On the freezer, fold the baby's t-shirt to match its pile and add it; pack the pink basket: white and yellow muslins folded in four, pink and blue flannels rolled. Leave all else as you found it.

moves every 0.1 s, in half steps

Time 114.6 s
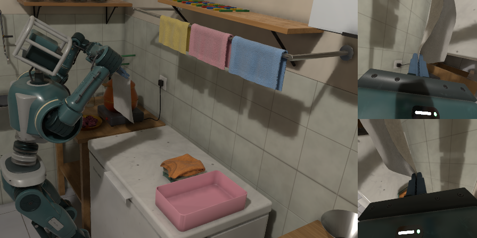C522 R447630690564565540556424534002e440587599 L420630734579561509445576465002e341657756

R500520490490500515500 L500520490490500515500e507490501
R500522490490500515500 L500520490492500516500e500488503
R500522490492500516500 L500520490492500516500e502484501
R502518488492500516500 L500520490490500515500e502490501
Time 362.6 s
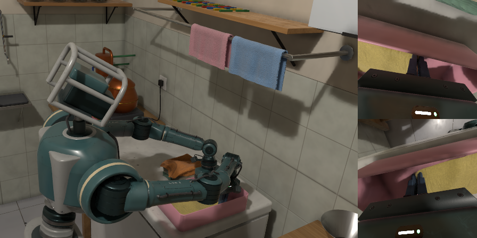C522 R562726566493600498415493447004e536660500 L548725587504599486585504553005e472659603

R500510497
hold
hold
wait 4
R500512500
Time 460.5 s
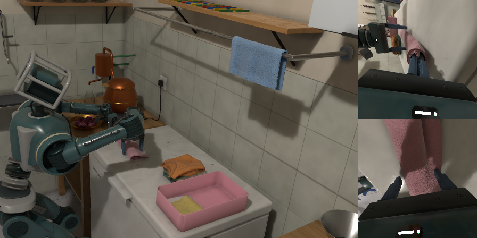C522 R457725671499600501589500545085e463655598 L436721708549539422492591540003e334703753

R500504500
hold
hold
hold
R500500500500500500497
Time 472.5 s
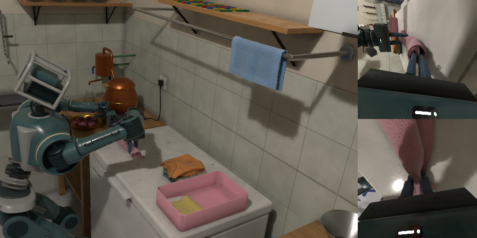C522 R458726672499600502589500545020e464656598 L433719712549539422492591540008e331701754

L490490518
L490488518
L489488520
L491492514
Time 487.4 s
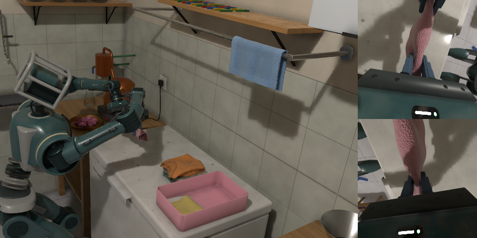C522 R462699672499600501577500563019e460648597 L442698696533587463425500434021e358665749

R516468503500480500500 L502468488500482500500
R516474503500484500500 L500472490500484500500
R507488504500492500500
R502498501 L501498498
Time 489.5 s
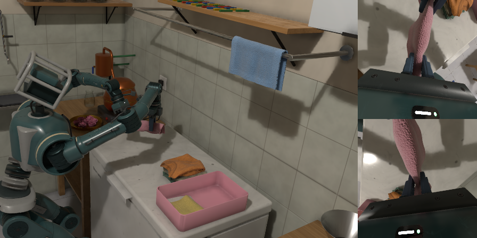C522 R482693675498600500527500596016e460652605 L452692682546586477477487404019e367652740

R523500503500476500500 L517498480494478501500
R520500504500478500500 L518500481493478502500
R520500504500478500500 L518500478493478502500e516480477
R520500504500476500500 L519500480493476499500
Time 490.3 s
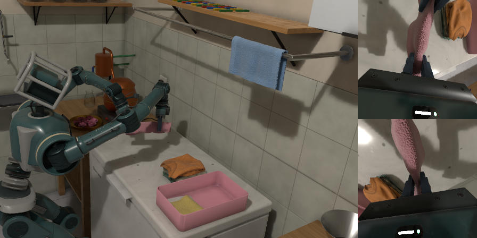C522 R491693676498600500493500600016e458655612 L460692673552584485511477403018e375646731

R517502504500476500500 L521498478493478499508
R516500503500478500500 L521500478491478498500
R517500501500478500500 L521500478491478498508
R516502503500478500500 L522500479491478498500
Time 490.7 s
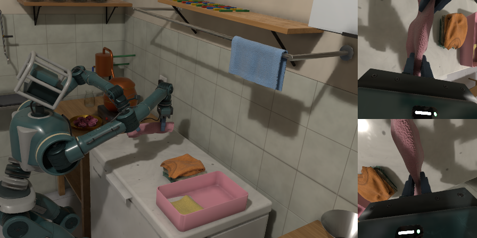C522 R494693677498600499478500598016e457657616 L464692669555583489524471407017e379643725

R516504503500478500500 L522500479493478496500
R514502501501476498500 L522498479493478496500
R514502501501476498500 L522498479493478496508
R514502501500478500500 L522500479493478496500
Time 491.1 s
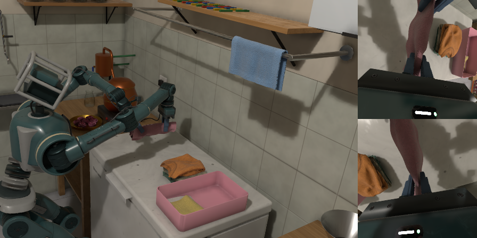C522 R497694677499600500462500592016e455658619 L469691665558581493539465415016e383641719

R512502502500480500500 L521502481493482496500
R506502499 L512500489497490497500
hold
hold
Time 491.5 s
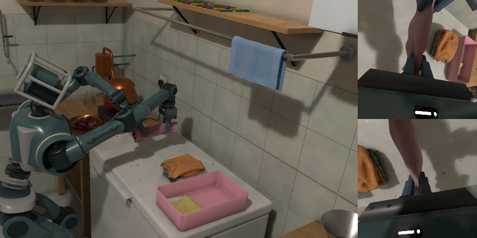C522 R499694677499600499452500588016e454659621 L473691661561580497547461421016e385640715

L499500502
hold
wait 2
L499498502
hold
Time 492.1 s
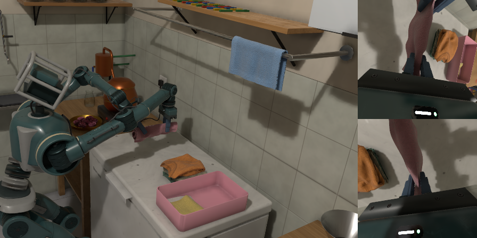C522 R499694677499600499452500588016e454659621 L473691662560580497547461421016e385640715

hold
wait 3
B500499500
B500493500
B500485500
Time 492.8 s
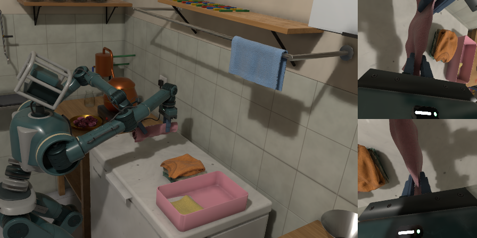C522 R500694676499600499452500588016e455659620 L473691661561579497547461421016e386640714

L500502497499500502500 B500479500
B500477500
L500500500 B501480500
B501488500
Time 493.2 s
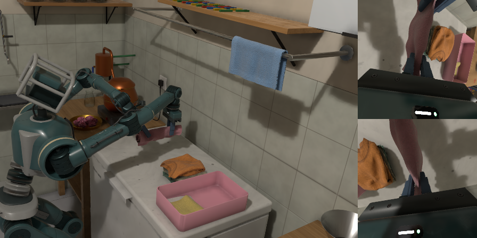C522 R505694668499600500452500588016e460659612 L479691652560580496547461421016e391641707

R500500503
B500500500
B500499500
B500497500
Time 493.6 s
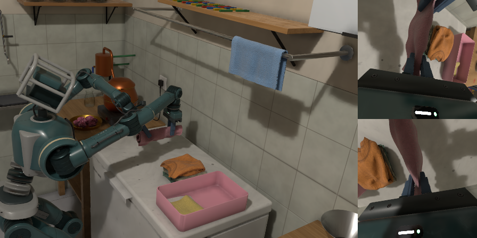C522 R506694667499600499452500588016e460659612 L479691652560580496547461421016e392641706

B500496500
B500495500
B500494500
B500493500
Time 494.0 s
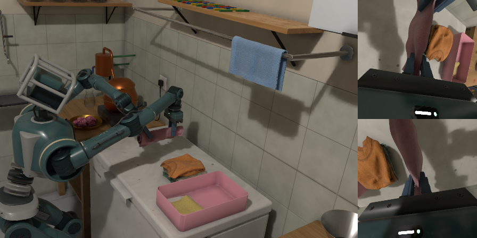C522 R507694665499600499452500588016e462659610 L480691650560580496547461421016e393641704

B500493500
B500492500
B500491500
B500490500
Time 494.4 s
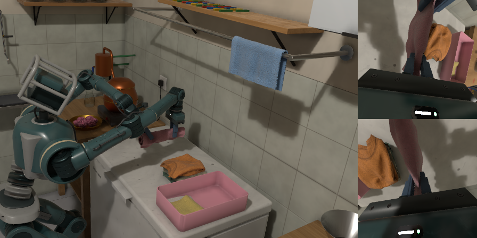C522 R509694662499600499452500588016e463659607 L482691647560580496547461421016e395641701

B500490500
B500490501
B500490501
B500490500
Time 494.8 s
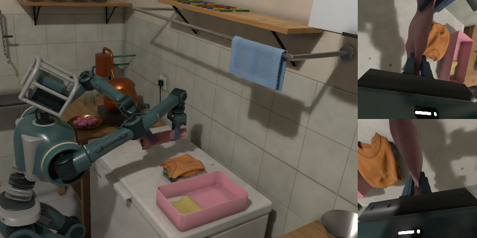C522 R511694659499600499452500588016e466659603 L484691643560580496547461421016e397641697

B500490500
B500490500
B500489500
B500489500
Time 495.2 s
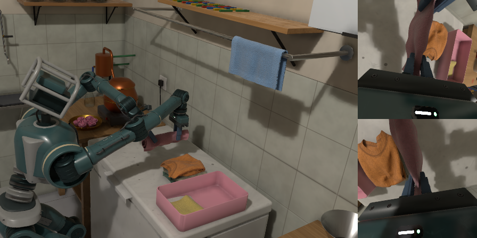C522 R514694655499600499452500588016e468659599 L487691639560580496547461421016e399641693

B501490500
B501491500
B500492500
B500492500
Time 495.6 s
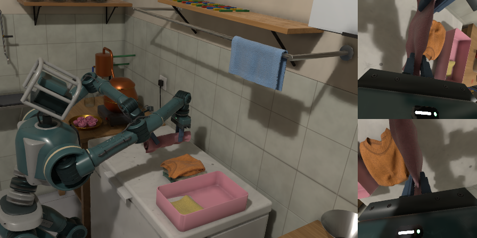C522 R516694651499600499452500588016e471659596 L489691636560580496547461421016e401641690

B500492500
B500493500
B500494500
B500495500
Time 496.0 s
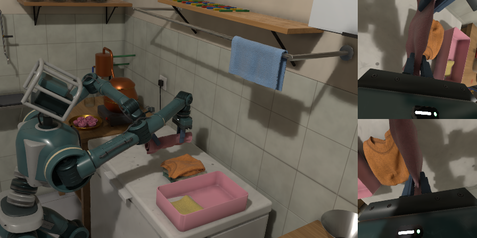C522 R517694649499600499452500588016e472659593 L491691634560580496547461421016e403641687

B500496500
B500497500
hold
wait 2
B500499500
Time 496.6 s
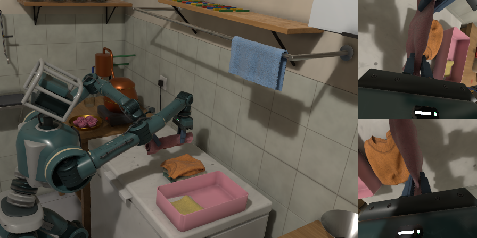C522 R518694648499600499452500588016e473659592 L491691633560580496547461421016e404641686

hold
B500499500
B500499500
B500498500
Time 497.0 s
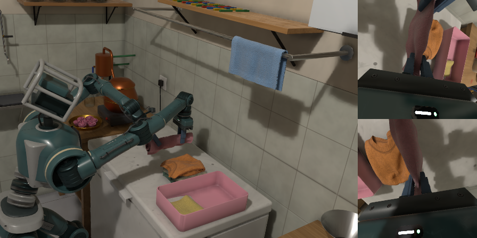C522 R518694648499600499452500588016e473659592 L491691632560580496547461421016e404641686

B500497500
B500497500
B500497500
B500497500
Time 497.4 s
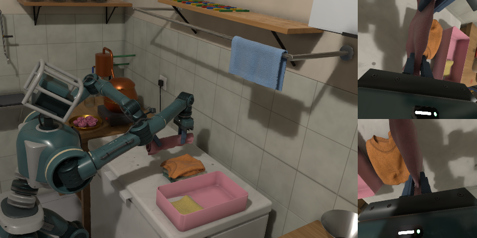C522 R519694647499600499452500588016e474659591 L492691631560580496547461421016e405641684

B500497500
B500497500
B500496500
B500495500
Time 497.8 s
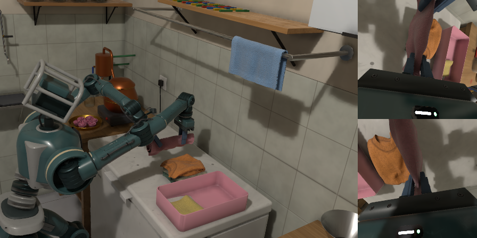C522 R520694645499600499452500588016e475659590 L493691630560580496547461421016e406641683

B500495500
B500496500
B500496500
B500495500
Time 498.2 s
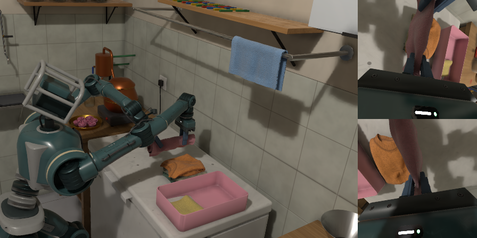C522 R521694644499600499452500588016e476659588 L494691628560580496547461421016e407641681

B500495500
B500495500
B500495500
B500494500
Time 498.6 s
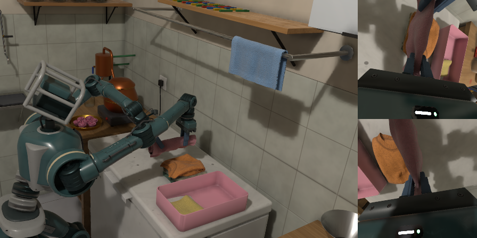C522 R522694642499600499452500588016e477659586 L495691626560580496547461421016e408641680

B501494500
B501494500
B500495500
B500495500
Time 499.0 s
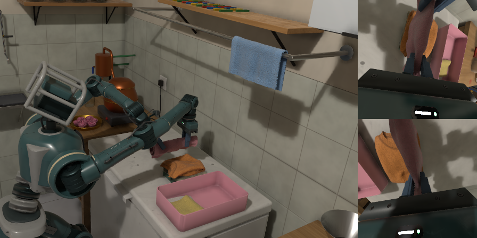C522 R523694640499600499452500588016e478659584 L497691624560580496547461421016e409641678

B500495500
B500495500
B500495500
B500495500
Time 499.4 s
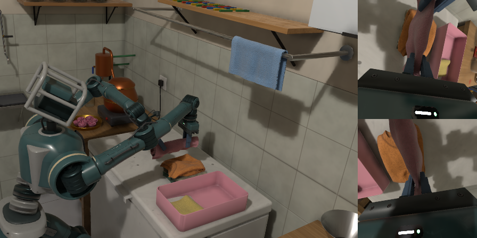C522 R524694638499600499452500588016e480659582 L498691622560580496547461421016e410641676

B500495500
B500495500
B500496500
B500496500
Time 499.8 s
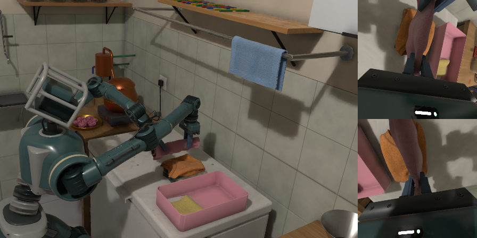C522 R526694636499600499452500588016e481659580 L499691621560580496547461421016e412641674

B500496500
B500496500
B500497500
B500497500
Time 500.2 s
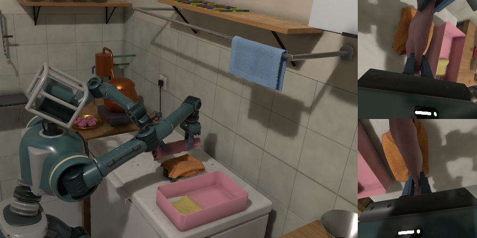C522 R526694635499600499452500588016e481659579 L500691619560580496547461421016e412641672

B500497500
B500497500
hold
B500498500
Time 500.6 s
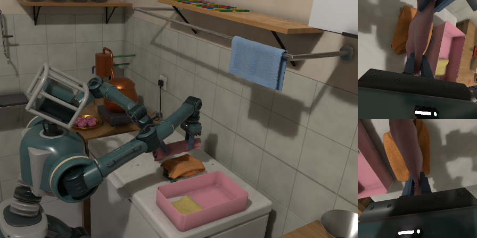C522 R527694634499600499452500588016e482659578 L500691618560580496547461421016e413641672

hold
hold
B500499500
hold
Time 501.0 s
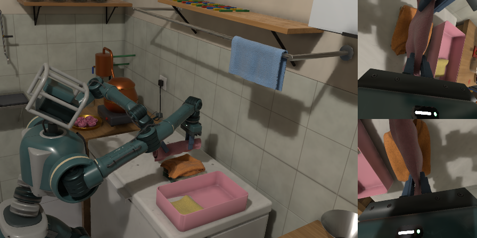C522 R527694633499600499452500588016e482659577 L501691618560580496547461421016e413641671

hold
B500499500
B500498500
B500496500
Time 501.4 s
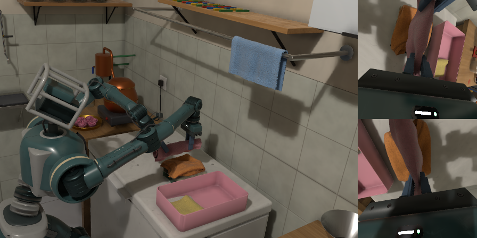C522 R528694633499600499452500588016e483659577 L501691617560580496547461421016e414641671

B500495500
B500494500
B500493500
B500492500
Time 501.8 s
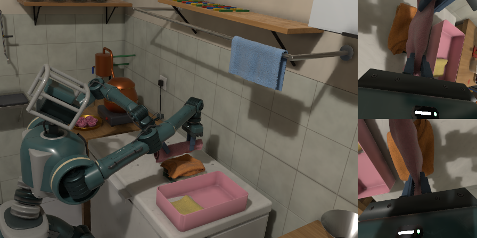C522 R529694631499600499452500588016e484659575 L502691615560580496547461421016e415641668

B500491500
B500490501
B501490501
B501490500
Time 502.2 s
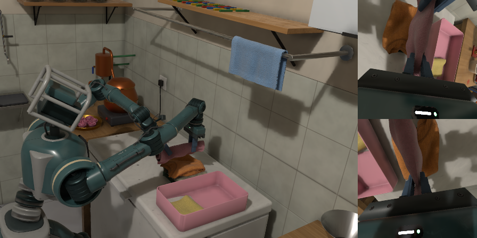C522 R531694627499600499452500588016e486659571 L504691612560580497547461421016e417641665

B500490500
B500490500
B500490500
B500490500
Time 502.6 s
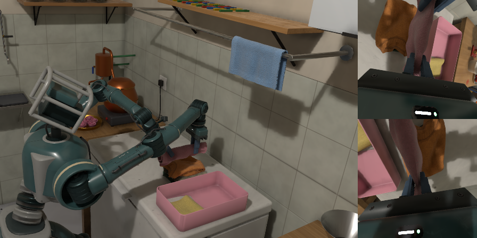C522 R533694624499600499452500588016e489659568 L507691609560580497547461421016e420641661

B500490500
B500491500
B500492500
B500493500
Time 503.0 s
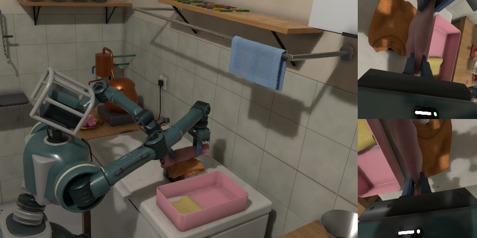C522 R536694620499600499452500588016e491659564 L509691605560580497547461421016e422641658

B500494500
B500495500
B500496500
B500497500
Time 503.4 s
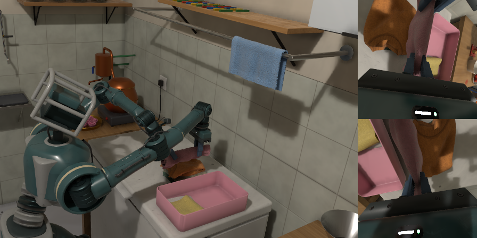C522 R537694618499600499452500588016e492659562 L510691603560580497547461421016e423641656

hold
B500499500
B500496500
B500490500
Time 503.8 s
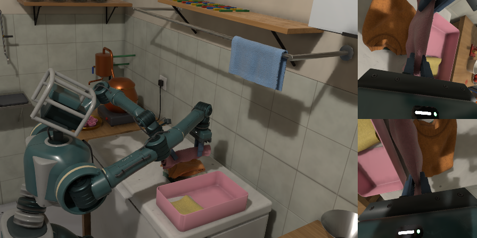C522 R537694618499600499452500588016e493659561 L511691602560580496547461421016e423641655

B501485500
B501480500
B500476500
B500473500
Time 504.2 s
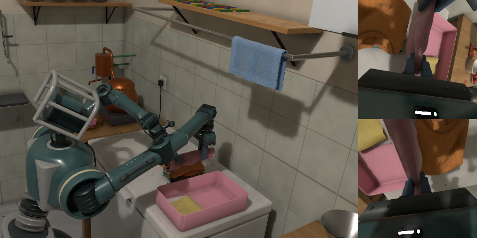C522 R542694611499600499452500588016e497659555 L515691595560580496547461421016e428641648

B500469500
B501467500
B501465501
B501464501
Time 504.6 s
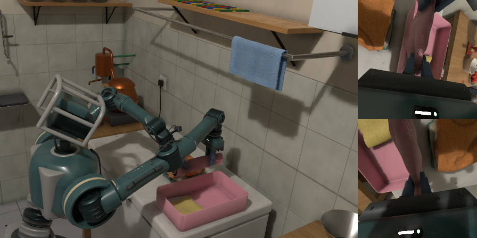C522 R550694599499600499452500588016e505659543 L523691583560580497547461421016e436641636

B500463500
B500464500
B500466500
B501468500
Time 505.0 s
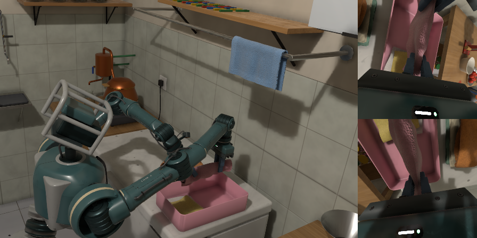C522 R558694585499600499452500588016e513659529 L531691570560580497547461421016e444641623

B501470500
B500474500
B500478500
B500482500
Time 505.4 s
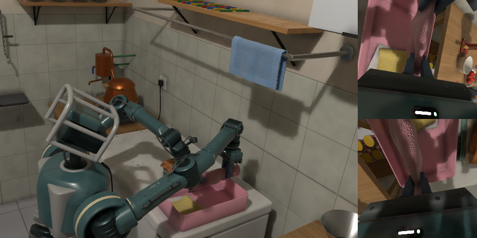C522 R565694575499600500452500588016e520659519 L538691560560580497547461421016e450641613

B500486500
B500492500
hold
hold
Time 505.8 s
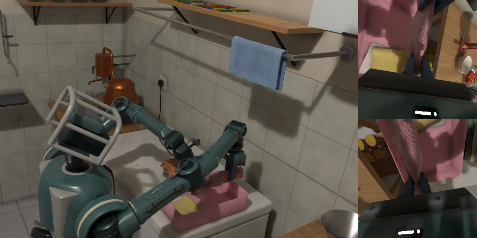C522 R567694572499600500452500588016e522659516 L540691556560580497547461421016e453641609

hold
hold
hold
R501502498 L500502497
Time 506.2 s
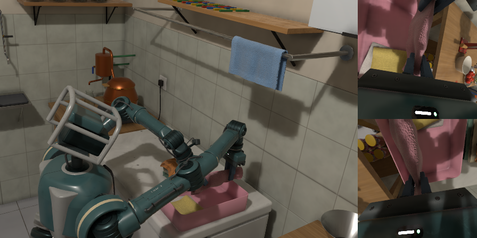C522 R567694572499600499452500588016e522659516 L540691557560580497547461421016e452641610

R501506496 L499504494
R501508493498498499500 L501506493498500499500
R498508493 L499506492
R498508493498500499500 L499506492498498499500
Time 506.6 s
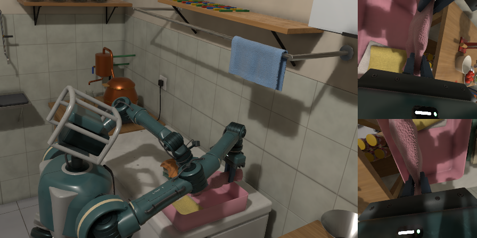C522 R566696571499600498451501587016e524659513 L540693555561579496547460421016e453641609

R501508493498500499500 L499506492498498499500
R501510493 L499506492
R499510494497498500500 L499506494497500500500
R501510493 L499508492496500499500
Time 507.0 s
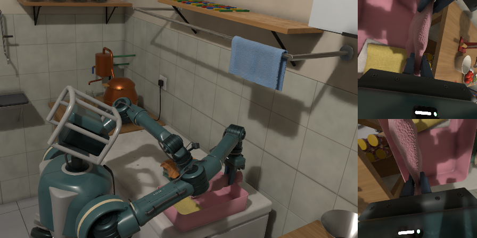C522 R566698569500600497451503587016e525659511 L540694553561579495548459422016e454641608

R499510494497498497500 L499508492
R501510493 L499508492498500499500
R499508494 L499508494498500499500
R499510494498500499500 L499508494
